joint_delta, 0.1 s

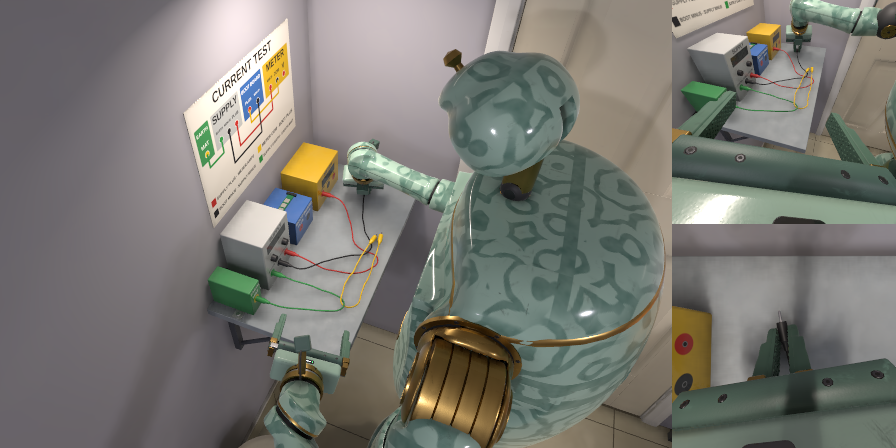R joints 8 24 7 89 31 -106 101, 400 -514 15, 11 -45 -88, -97 -25 1, 11. L joints 7 57 -45 133 -107 26 -62, 296 69 190, 27 -91 -32, -95 -21 -21, 110. Torso joints 439. Base. Camera 67 514 993, 26 -64 -72, -93 -38 0

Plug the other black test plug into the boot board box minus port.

R500500500500501499500489 B500500500
